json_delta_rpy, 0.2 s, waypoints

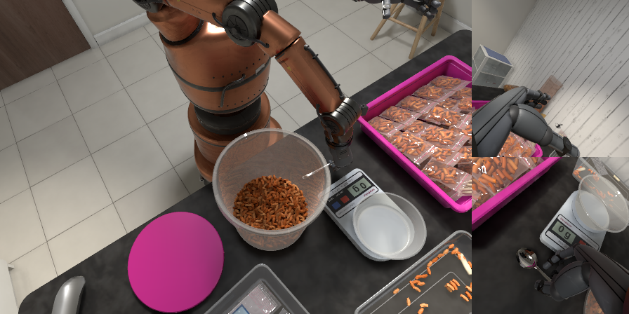R 579 52 70, -49 21 -85, 85 -11 -52, 8, tips 12 22 104, 18 56 106, 5 29 81, -11 55 102. L 536 190 450, 91 -40 -3, -40 -91 0, 81, tips 13 10 103, 18 -89 104, 3 -89 105, -11 -90 102. Camera 834 -379 866, -45 20 -87, 54 84 -9

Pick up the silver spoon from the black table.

{"right": {"position": {"x": -0.6, "y": -2.8, "z": -5.5}, "rotation": {"roll": 0.0, "pitch": -0.1, "yaw": -0.1}, "grip": 0.11, "thumb": {"thumb_x": 0.3, "thumb_y": 0.3, "thumb_z": -0.5}, "index": {"index_x": 0.0, "index_y": 0.1, "index_z": 0.0}, "middle": {"middle_x": 0.0, "middle_y": -0.1, "middle_z": -0.1}, "ring": {"ring_x": 0.0, "ring_y": 0.7, "ring_z": 0.0}}, "left": {"position": {"x": -0.6, "y": 0.0, "z": 0.6}}}
